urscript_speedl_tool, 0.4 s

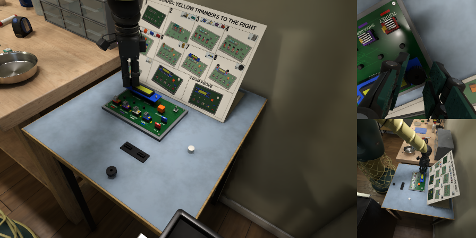R -117 424 612, 0 100 -1, -24 1 97, 31. Base. Camera 494, 6 70 72, 100 -9 0

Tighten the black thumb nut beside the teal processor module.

speedl(in_tool([0.001, -0.001, 0.000, 0.01, -0.01, -2.12]), a=5)
rq_move(183)
set_base([0.000, 0.000, 0.000])
